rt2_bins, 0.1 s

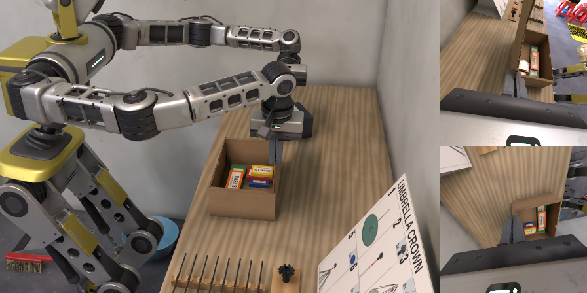R 589 -153 211, -1 16 -99, -100 -4 0, 2. L 573 207 182, 3 -81 -58, -100 -4 0, 2. Base. Camera 695 -1247 858, -18 85 -49, 98 20 -1

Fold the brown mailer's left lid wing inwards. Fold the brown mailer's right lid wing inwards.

0 126 128 128 128 128 121 255 127 127 128 129 128 135 255 128 128 128
